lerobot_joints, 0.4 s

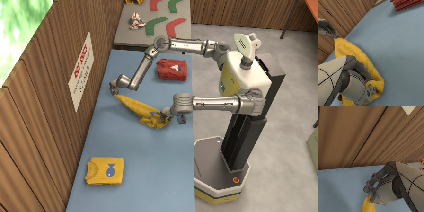R joints 89 41 -125 72 76 -62 128, 786 -363 93, 0 0 -100, 39 -92 0, 0, tips 21 62 128, 29 62 137, 5 45 129, -11 52 132. L joints 99 13 -135 110 5 -36 127, 453 -110 19, -4 6 -100, -61 79 7, 0, tips 19 -49 130, 22 -64 135, 7 -61 134, -11 -58 131. Torso joints 743. Base. Camera 877 1109 1590, -19 -64 -74, -97 23 4
{"right_j1.pos": 89.3, "right_j2.pos": 40.9, "right_j3.pos": -124.8, "right_j4.pos": 72.4, "right_j5.pos": 75.7, "right_j6.pos": -61.6, "right_j7.pos": 128.0, "right_grip.pos": 0, "right_thumb_x.pos": 21.0, "right_thumb_y.pos": 61.8, "right_thumb_z.pos": 127.7, "right_index_x.pos": 28.7, "right_index_y.pos": 62.1, "right_index_z.pos": 136.6, "right_middle_x.pos": 5.3, "right_middle_y.pos": 45.0, "right_middle_z.pos": 129.3, "right_ring_x.pos": -11.3, "right_ring_y.pos": 51.6, "right_ring_z.pos": 131.6, "left_j1.pos": 99.2, "left_j2.pos": 13.2, "left_j3.pos": -134.9, "left_j4.pos": 110.2, "left_j5.pos": 5.3, "left_j6.pos": -36.4, "left_j7.pos": 127.3, "left_grip.pos": 0, "left_thumb_x.pos": 18.7, "left_thumb_y.pos": -49.4, "left_thumb_z.pos": 130.0, "left_index_x.pos": 22.3, "left_index_y.pos": -64.1, "left_index_z.pos": 134.9, "left_middle_x.pos": 6.6, "left_middle_y.pos": -61.2, "left_middle_z.pos": 134.1, "left_ring_x.pos": -11.4, "left_ring_y.pos": -58.2, "left_ring_z.pos": 131.4, "t1.pos": 743.2, "forward.pos": 0.0, "left.pos": 0.0, "turn_left.pos": 0.0}

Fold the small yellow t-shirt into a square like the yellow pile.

{"right_j1.pos": 90.1, "right_j2.pos": 44.1, "right_j3.pos": -121.8, "right_j4.pos": 75.7, "right_j5.pos": 73.8, "right_j6.pos": -64.3, "right_j7.pos": 127.3, "right_grip.pos": 0, "right_thumb_x.pos": 23.4, "right_thumb_y.pos": 86.6, "right_thumb_z.pos": 109.7, "right_index_x.pos": 19.8, "right_index_y.pos": 32.7, "right_index_z.pos": 122.5, "right_middle_x.pos": 5.3, "right_middle_y.pos": 44.5, "right_middle_z.pos": 128.9, "right_ring_x.pos": -11.3, "right_ring_y.pos": 52.4, "right_ring_z.pos": 131.6, "left_j1.pos": 102.5, "left_j2.pos": 14.9, "left_j3.pos": -134.2, "left_j4.pos": 113.4, "left_j5.pos": 6.7, "left_j6.pos": -36.0, "left_j7.pos": 127.3, "left_grip.pos": 0, "left_thumb_x.pos": 22.7, "left_thumb_y.pos": -81.0, "left_thumb_z.pos": 111.0, "left_index_x.pos": 20.8, "left_index_y.pos": -37.5, "left_index_z.pos": 122.8, "left_middle_x.pos": 5.6, "left_middle_y.pos": -49.1, "left_middle_z.pos": 129.0, "left_ring_x.pos": -11.5, "left_ring_y.pos": -57.6, "left_ring_z.pos": 131.4, "t1.pos": 741.5, "forward.pos": 0.0, "left.pos": 0.2, "turn_left.pos": 0.0}
